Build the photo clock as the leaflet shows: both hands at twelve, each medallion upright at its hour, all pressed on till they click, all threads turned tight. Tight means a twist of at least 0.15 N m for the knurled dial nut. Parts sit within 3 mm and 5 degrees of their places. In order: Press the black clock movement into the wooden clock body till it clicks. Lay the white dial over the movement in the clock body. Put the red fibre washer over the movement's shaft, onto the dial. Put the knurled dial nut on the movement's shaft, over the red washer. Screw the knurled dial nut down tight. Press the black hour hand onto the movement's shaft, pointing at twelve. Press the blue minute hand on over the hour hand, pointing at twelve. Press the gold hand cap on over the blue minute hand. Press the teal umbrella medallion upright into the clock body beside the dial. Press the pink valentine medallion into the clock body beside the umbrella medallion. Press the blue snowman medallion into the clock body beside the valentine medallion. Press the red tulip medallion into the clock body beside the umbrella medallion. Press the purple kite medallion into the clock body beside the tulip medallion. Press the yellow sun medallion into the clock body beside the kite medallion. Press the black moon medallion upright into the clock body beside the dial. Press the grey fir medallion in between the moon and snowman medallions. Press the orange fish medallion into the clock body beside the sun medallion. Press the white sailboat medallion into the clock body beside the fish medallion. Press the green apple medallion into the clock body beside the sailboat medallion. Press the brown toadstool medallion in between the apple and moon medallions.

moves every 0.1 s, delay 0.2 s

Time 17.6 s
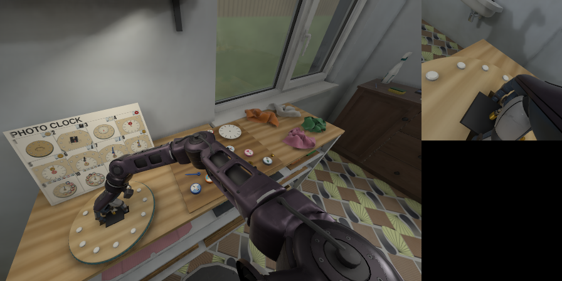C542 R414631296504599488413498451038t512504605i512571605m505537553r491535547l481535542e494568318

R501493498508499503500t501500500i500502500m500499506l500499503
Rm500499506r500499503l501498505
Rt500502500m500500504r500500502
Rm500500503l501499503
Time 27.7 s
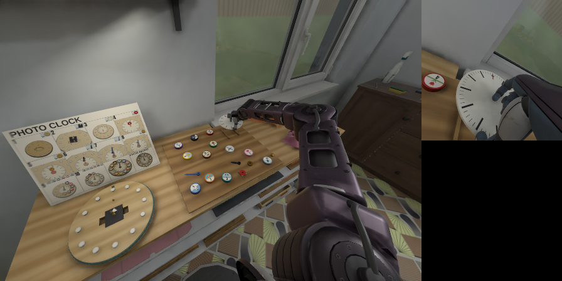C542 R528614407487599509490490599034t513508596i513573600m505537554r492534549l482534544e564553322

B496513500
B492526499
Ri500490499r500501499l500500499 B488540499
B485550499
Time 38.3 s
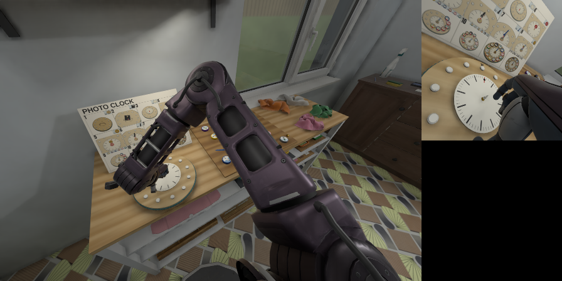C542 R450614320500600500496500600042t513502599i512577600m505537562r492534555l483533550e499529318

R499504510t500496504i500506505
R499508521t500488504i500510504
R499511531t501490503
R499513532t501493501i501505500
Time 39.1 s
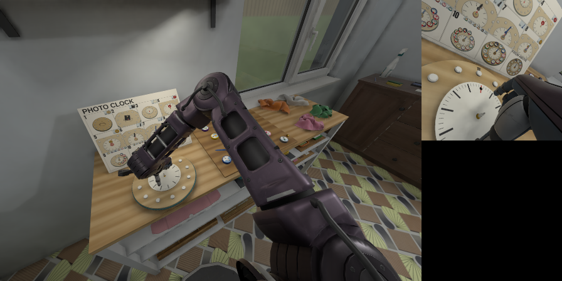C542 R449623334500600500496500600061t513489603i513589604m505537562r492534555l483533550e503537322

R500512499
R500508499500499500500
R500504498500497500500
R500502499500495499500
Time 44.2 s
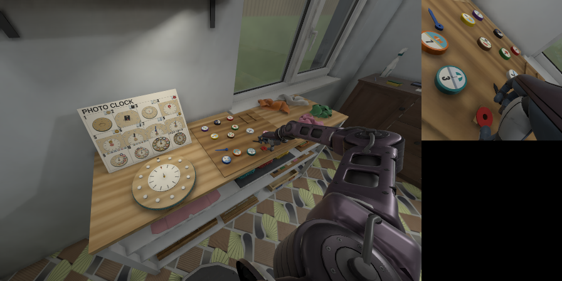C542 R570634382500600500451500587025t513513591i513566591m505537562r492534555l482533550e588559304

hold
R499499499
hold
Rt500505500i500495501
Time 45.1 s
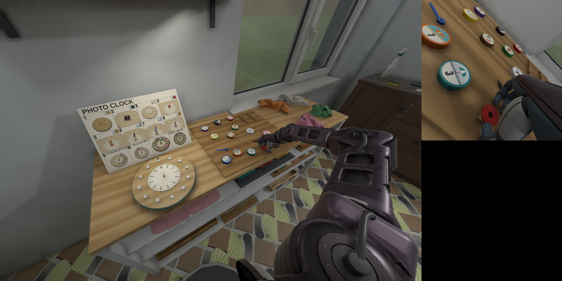C542 R570635382500600500452500587017t513518591i514560592m505537562r492534555l482533550e588559305

Rt501503500i501495500
Ri500499500
Rt500502499i500497499m500500499r500500499
Rt500504498i500496497m500500497r500500497l501500498
R499498499
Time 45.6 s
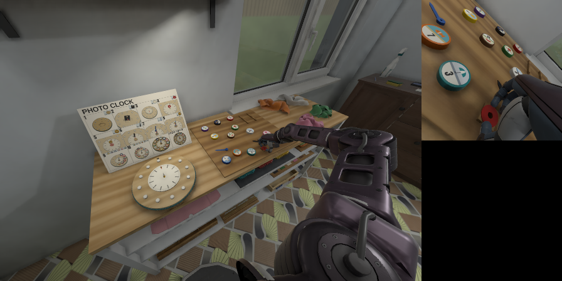C542 R570635382500600500452500587015t514519591i515556592m505537562r492534555l482533550e588559305

R499494499t500505499i501494498m500500497l501500498
R499489499m500500497r500500498l500500498
R499483499t500504498r500500498l500500498
R499478499
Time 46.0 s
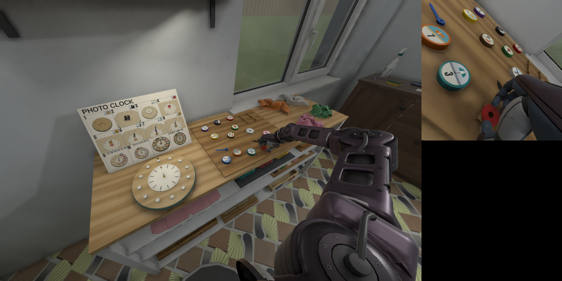C542 R570634382500600500451500587014t514520591i514556592m505537559r492534553l483533548e588559304

R499476499m500500497r500500498l500500498
R499480499
R499489499
hold
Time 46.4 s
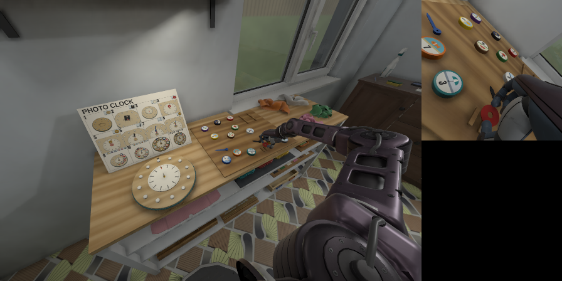C542 R570626382500600500452500587014t514520591i515556592m505537556r492534550l482533546e591557301

Rm500501499r500501499l500501499
hold
R497499498
R485497494
R470496488r499501499l500501499
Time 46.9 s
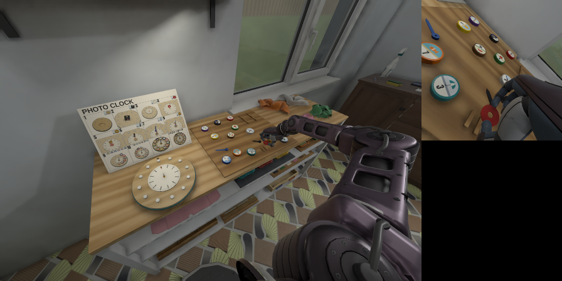C542 R570625382500600500451500587014t514520591i515556592m505538554r492534549l482534544e591557301

R451494481
R437493476
R428493473
R426494472
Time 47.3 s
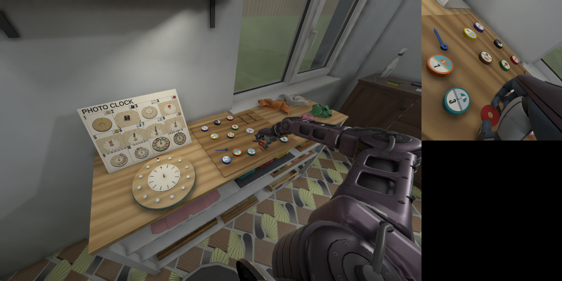C542 R556623377500600500451500587014t514520591i515556592m505538554r491535548l482535543e592556299

R427495472500501500500
R426496472
R426497472
R426497472
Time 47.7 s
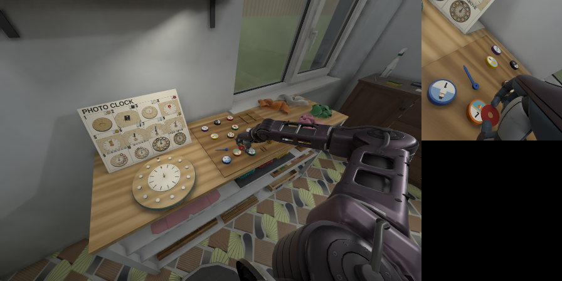C542 R528621366500600500452500588014t514520591i515556592m505538554r491535548l482535543e587556306

R426498471
R426498471
R426498471
R427496472
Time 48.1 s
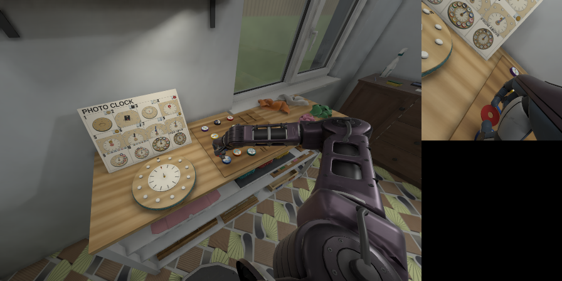C542 R500620355500600500452500588014t514520591i515556592m505538554r491535548l482535543e571557318

R427496472
R428496471
R430498472e422477514
R436500474e425474506
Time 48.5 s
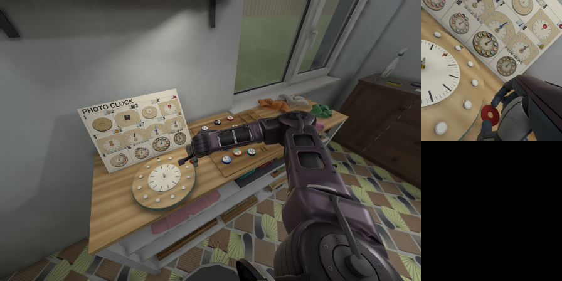C542 R472619344500600500452501588014t514520591i515556592m505538554r491535548l482535543e546560328

R454504482
R473511487
R489508495501499501500
hold
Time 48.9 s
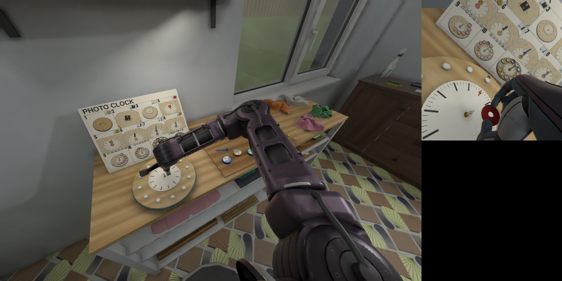C542 R450620336501600499452501588013t514521591i515556592m505538554r491535548l482535543e524555330

hold
hold
hold
hold
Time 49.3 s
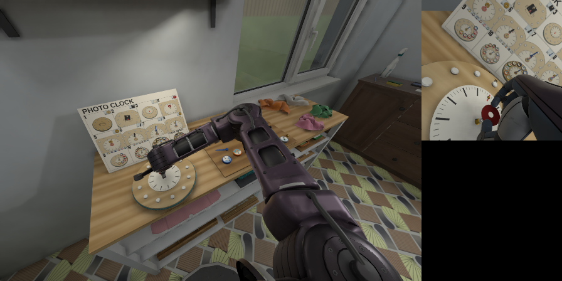C542 R448622335500600500451500587013t514521591i515556592m505538554r491535548l482535543e523556329

R501500499
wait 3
R500506499
R500511499
R500515499
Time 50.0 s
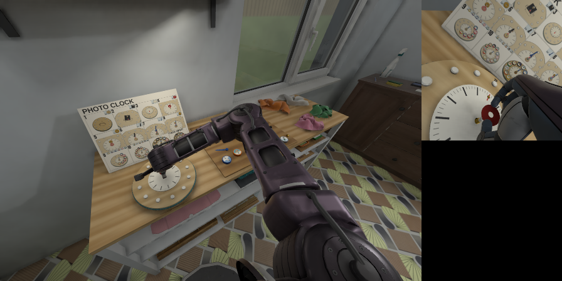C542 R449622335500600500451500587013t514521591i515556592m505538554r491535548l482535543e523557329

R499513499
R499511498
R499510498
R500508499
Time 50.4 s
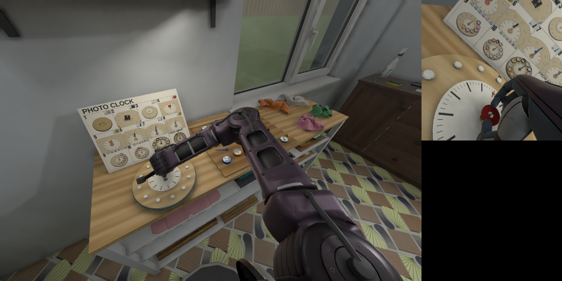C542 R449628335500600500451500587013t514521591i515556592m505538554r491535548l482535543e522560329

R500507499
R500504499500501500500
hold
hold
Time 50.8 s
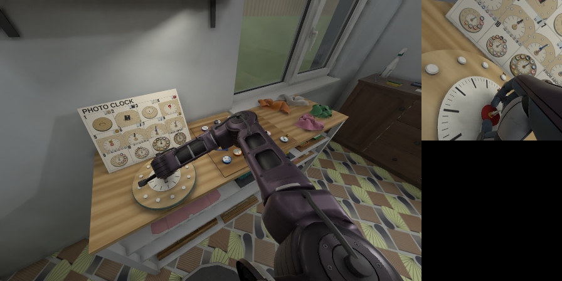C542 R448631335500600500451500587013t514521591i515556592m505538554r491535548l482535543e522562329

R500500499
R500497499t500501499i500498498m500499502r500500502l500500501
R500486499500501499500t499496501i499504499m500499506r501498503l501498503
R500474500500502500500t499493500i499509499m500499507r500500504l500499503e500482501
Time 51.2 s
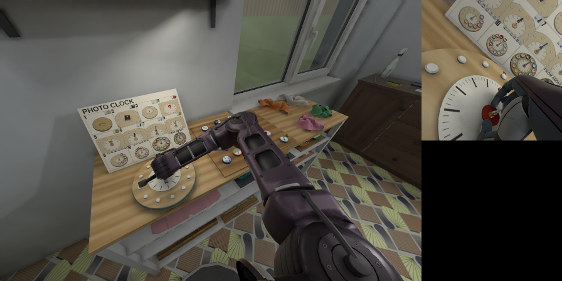C542 R449631335500600500452500588013t514521591i515556592m505537554r491535548l482535544e522562329

R505466502500503500500t499493500i499509500m500500506r500499503l501499505e505473502
R513467505500504500500i499507500
R530479512500506500500i500502500m500500502r500500502e525476501
R546492520501508500500r500500502e539485500
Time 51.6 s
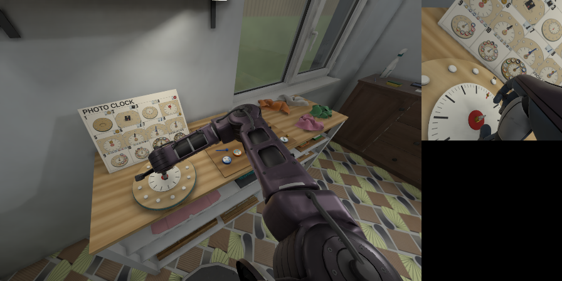C542 R451620336500600500455500589024t513514591i513565591m505536562r491534553l482533549e525554330

R559505525501510500500e551496498
R564511527500511500500r500500502e556504495
R565514527500512500500e554507491
R564517527500513499500r500500501e552514488
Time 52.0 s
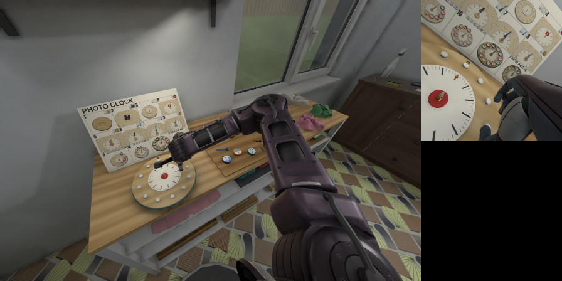C542 R471620345499600501467499594025t513513590i514565591m505536562r492534555l482533550e543551329

R564515527501513499500e551513484
R565511528501513499500e548508481
R566507528501513500500e543503480
R566504528501514500500
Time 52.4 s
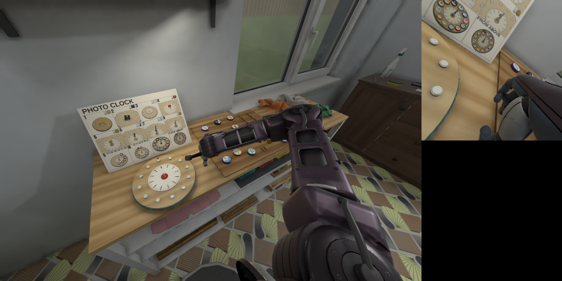C542 R497625356500600501483499599025t513513590i514565591m505536563r492534555l482533550e563555323

R565501528501514500500
R567500528501514499500
R566500528501513499500
R567499529501513499500
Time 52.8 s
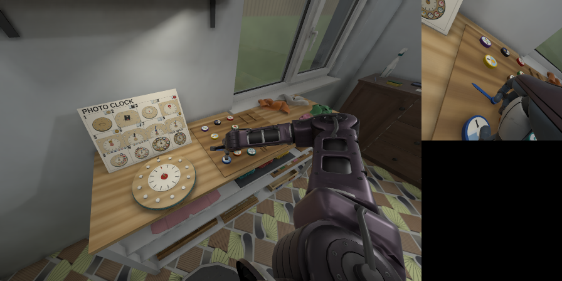C542 R526627369500600502504498600025t513513590i514565591m505536563r492534555l482533550e577556314

R566500529501514500500e516500487
R566500529501514500500e511498491
R566501529501514500500
R566501529501513499500
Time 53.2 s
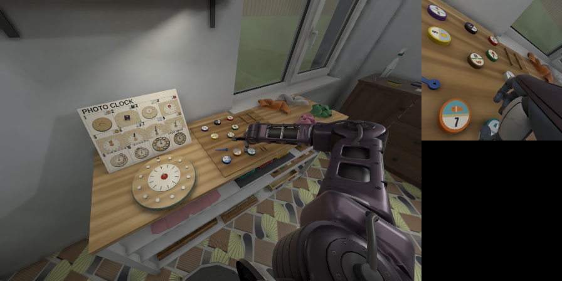C542 R548627379500600502520498598025t513513590i514565591m505536563r492534555l482533550e584556308

R564502527501513499500
R559502525501512499500
R546501520501510499500
R532500515501507499500
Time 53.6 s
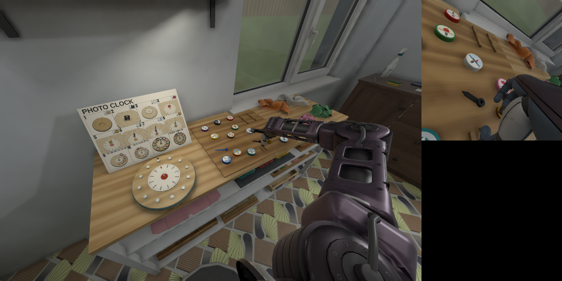C542 R573628390501600503537497593025t513513590i514565591m505536563r492534555l482533550e584557308

R515500507
hold
hold
hold
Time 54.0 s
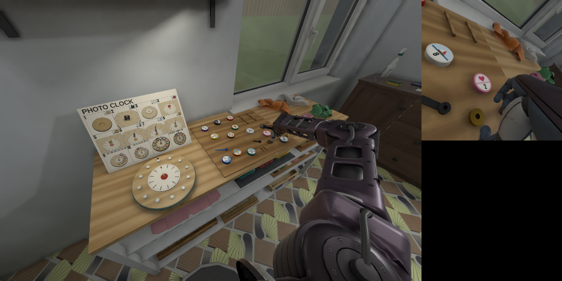C542 R582628394502600503542496591025t513513590i514565591m505536563r492534555l482533550e582558310

hold
hold
R498499499
hold
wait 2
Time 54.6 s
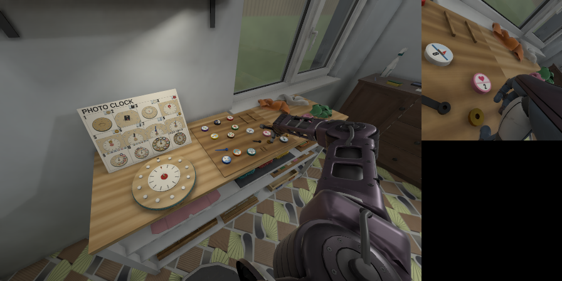C542 R582628394502600503542496591025t513513590i514565591m505536563r492534555l482533550e582558310

R497510501500501500500
R496519503
R496523503
R498518501
R500510499
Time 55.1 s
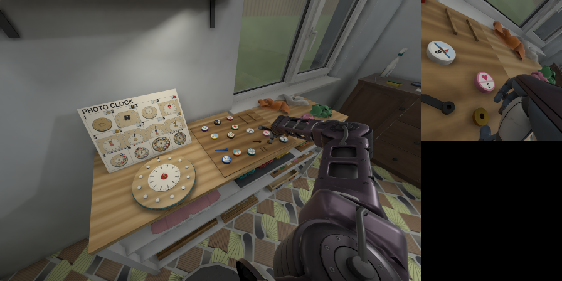C542 R581633395502600503543496590025t513513590i514565591m505536563r492534555l482533550e579560313

hold
hold
hold
Rt500504500i500495500
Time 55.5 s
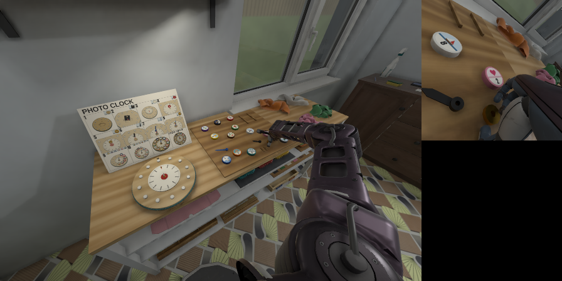C542 R581637396502600503543496590025t513513590i514565591m505536563r492534555l482533550e578562314

hold
Ri500495500
Rt500502500i500495500
Rt500502500i500495500
Rt501502500i501495500
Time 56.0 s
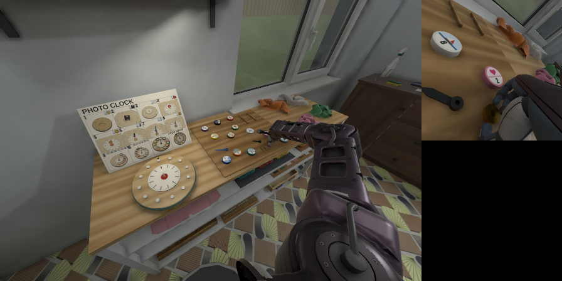C542 R581637396502600503543496590018t513517590i514559591m505536563r492534555l482533550e578562314

R499499499t501504500i501495500
Rt501504500i501495500
Rt500502500i499500500
Rt500503499i500497498m500500499r500500499
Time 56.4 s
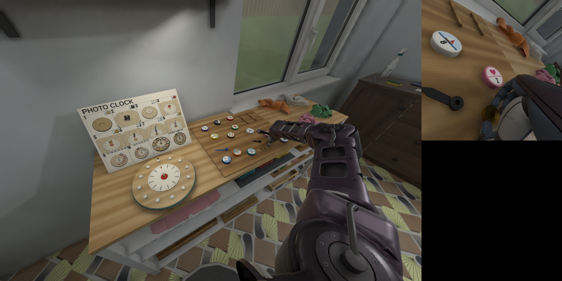C542 R581637396502600503543496590013t514520590i515554592m505536563r492534555l482533550e578562314

Rt500507498i501493496m500500497r500500497l500500498
Rt501509497i502490495
Rm500500497
R499496499t501510496i502489495m500500497r500500498l501500498
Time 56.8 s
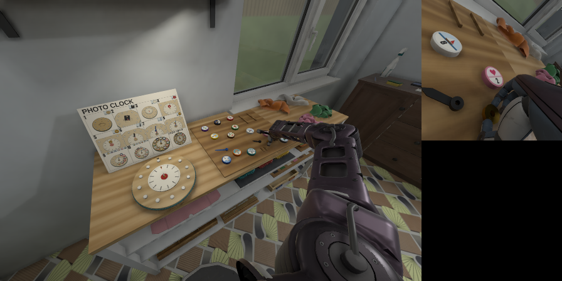C542 R581637396502600503543496590011t514521591i515555591m505536560r492534553l482533548e578562314

R499492499r500500498e501494500
R499486499m500500497r500500498l500500498
R499480499
R499477499m500500497r500500498l500500498
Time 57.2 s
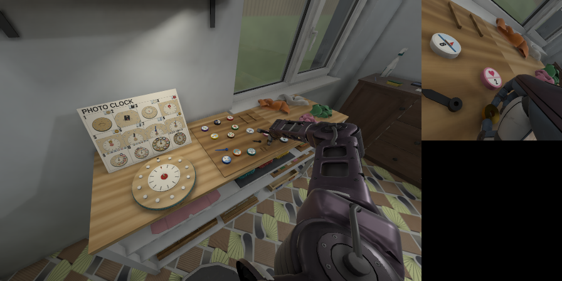C542 R581634396502600503543496590011t514522591i515555591m505536557r492534551l482533546e578559313

R500477499
R499485499
Rt500509496m500501499r500501498l500501499
R499498499
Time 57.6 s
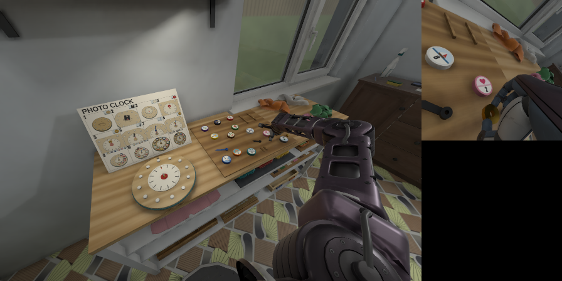C542 R581626396502600503543496590011t514522591i515555591m505536554r492534549l482533544e581557311

hold
hold
hold
R488498494500496500500
R475497488500491500500
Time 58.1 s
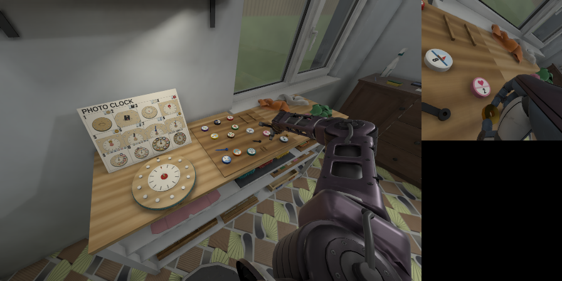C542 R581626396502600503543496590012t514522591i515555591m505537553r492535548l482534544e581557311

R459495480500484500500
R447494474500478500500
R438493471500475500500
R433493470500473501500
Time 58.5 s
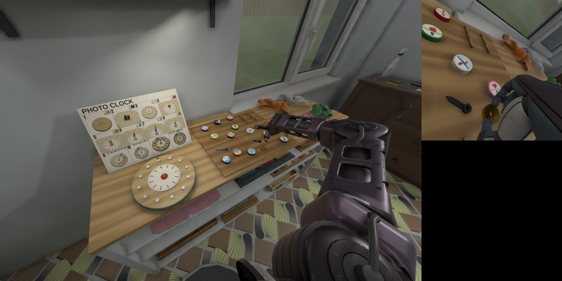C542 R568625389502600504525496597012t514522591i515555591m505537553r492535548l482534544e586556307

R433494470499473501500
R433495469499473500500e498497503
R432495469499473500500e493496509
R432496469499473500500e490495511
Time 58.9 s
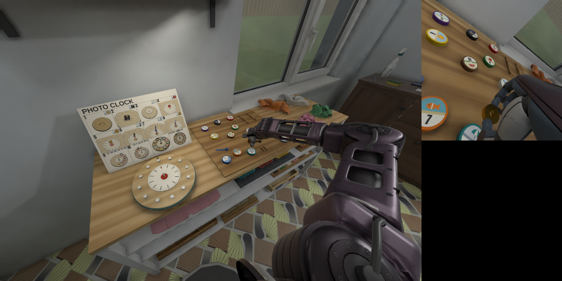C542 R542623378500600504490496599012t514522591i515555591m505537553r492535548l482534544e587556306

R432497469499473501500e486496515
R433497469500473501500e481496516
R433498469500473501500e475496520
R432498469499473500500e472496522
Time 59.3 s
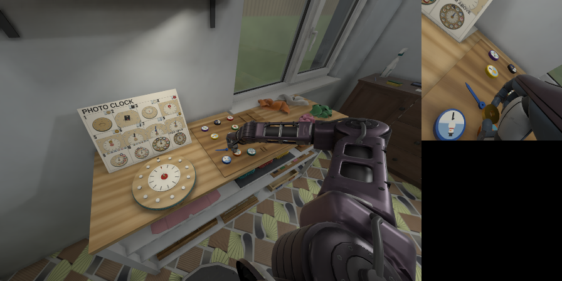C542 R516621366499600504456496590012t514522591i515555591m505537553r492535548l482534544e581554311

R432497469499473500500e467495523
R433496469500473500500e462493523
R433496469500473501500e458493522
R433496469500473500500e453491521
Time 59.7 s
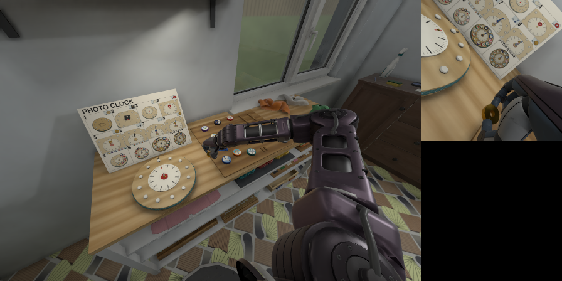C542 R490621354498600503427497568012t514522591i515555591m505537553r492535548l482534544e569552320

R434495470500473500500t500510495i502489496m500501499r500501499l500501499e447492519
R434496469500473500500e443491516
R438499471500475501500e446491511
R446501475500479501500
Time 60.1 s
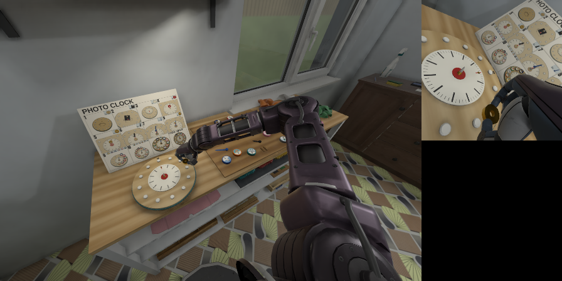C542 R465619342498600502407497537012t514522591i515555592m505538553r492535547l482535543e548549328

R462505482500485501500
R478508489500491501500
R492508495
R497503498500499500500
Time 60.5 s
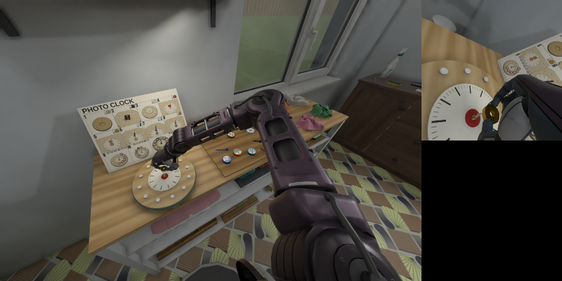C542 R449621335497600501401496516012t514522591i515555592m505538552r492535547l482535543e533548329

R499500499
hold
hold
R501506499
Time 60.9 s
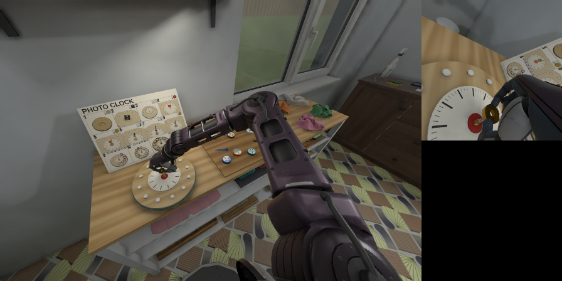C542 R448622335497600501401497515012t514522591i515555592m505538552r492535547l482535543e532548330

R502513499
R502517499
R501515499
R500512499
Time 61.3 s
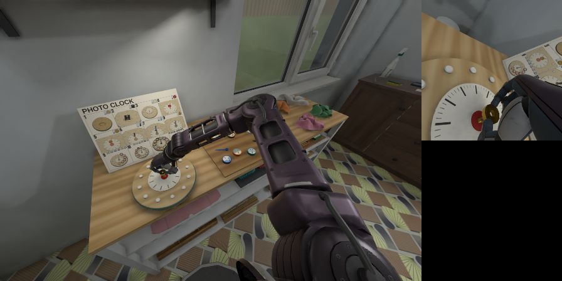C542 R449626335497600501401497515012t514522591i515555592m505538552r492535547l482535543e532551330

R500508499
R500504499
hold
hold
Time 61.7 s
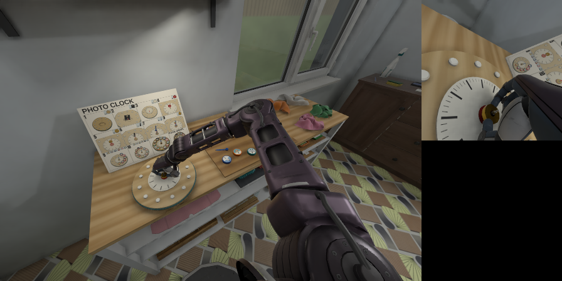C542 R449629335496600501401496515012t514522590i515555592m505538552r492535547l482535543e531554330

hold
hold
R501500499
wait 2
R502501497500515499500t501511495i502486494r499501500
R502501498500532499500i502485493
R502501499500544500500i503486494
R502500499501547501500
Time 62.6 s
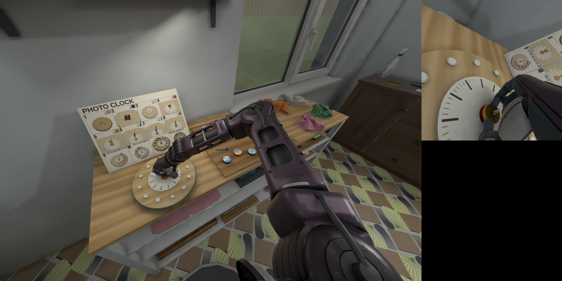C542 R449630335498600501405498532012t513523590i514556592m505538552r491536547l482535543e533558329

R502500498501548501500
R501500498500547501500e473514497
R501500497500547500500e462496498
R500501497500547500500e449475497
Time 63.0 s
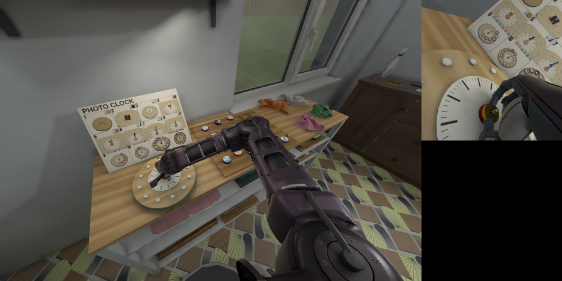C542 R449630335498600502442497581011t513523590i517556593m505538552r491536547l482535543e528567328

R500501497500547499500e438456492
R500500498500548499500
R500499498501548499500t503510496e437460477
R501499499501548499500e443470473
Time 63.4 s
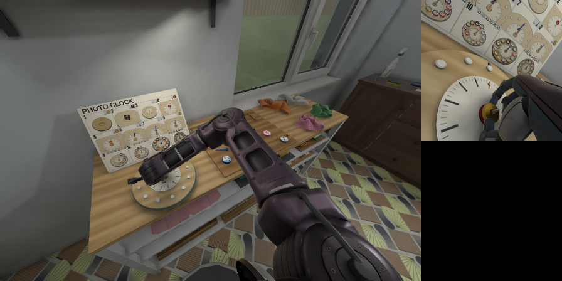C542 R449629335500600503501497600011t513523590i517556593m505538552r491536547l482535543e507554326

R501499499501547500500t503510495i499485492e451478472
R500499499500546500500e459489473
R500499499500533500500e473496481
Ri503486493
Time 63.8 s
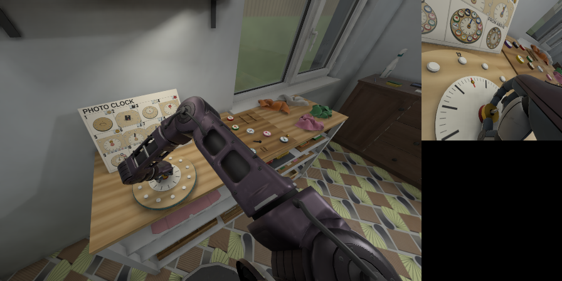C542 R450630335502600502560497580012t515523590i514555592m505538552r491536547l482535543e488546316

hold
R501499499501500499500
hold
hold
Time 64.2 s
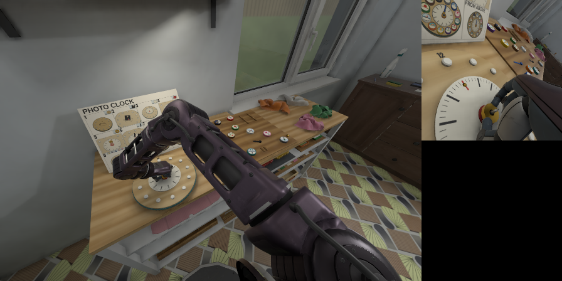C542 R450630335503600502571497571012t515523590i515555593m505538552r491536547l482535543e484546313

R500500499500497500500t500507497i501491496
R500500499500491500500t500501500i500498500e506499504
R501499500500475500500t500498500i500502500
R501498500500460500500t499496501i500504500
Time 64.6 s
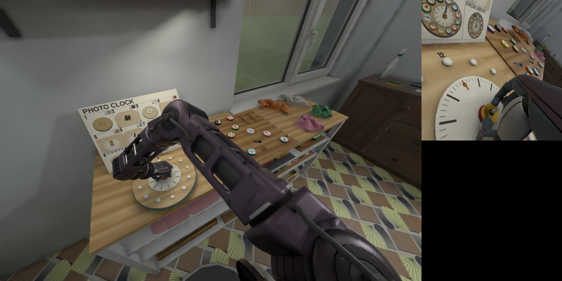C542 R450630335503600502567496574012t516522590i514556593m505538552r491536547l482535543e485545314

R502498499500450500500t499494500i500507499m500499501r500499501l500499501e531486517
R502498499500447500500t498494500i499505499m500499505r500500503e546501526
R501499500500447501500t498497499m500498506r500498505l500499503e552509527
R500499500499447501500t499501499i500500499m500499506r500499503l501498504e557516525
